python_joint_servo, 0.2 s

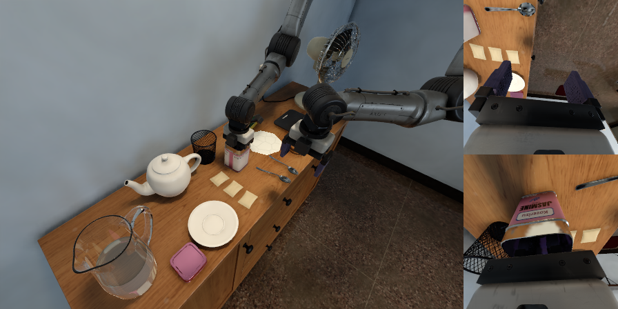R joints 17 1 -13 63 5 -79 7, 484 -174 874, 0 0 -100, -8 100 0, 19. L joints 29 8 -45 79 25 -95 42, 491 57 997, 0 0 -100, 0 100 0, 94. Torso joints 630. Base. Camera 935 175 1418, -55 -45 -70, -67 74 4
right.servo_j([0.289, 0.017, -0.226, 1.107, 0.082, -1.386, 0.119])
right.gripper.move(0.019)
left.servo_j([0.500, 0.142, -0.790, 1.387, 0.444, -1.657, 0.731])
left.gripper.move(0.094)
torso.move(0.630)
base.move(0.000, 0.000, 0.000)

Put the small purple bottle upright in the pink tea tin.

right.servo_j([0.297, 0.014, -0.227, 1.062, 0.081, -1.349, 0.117])
right.gripper.move(0.000)
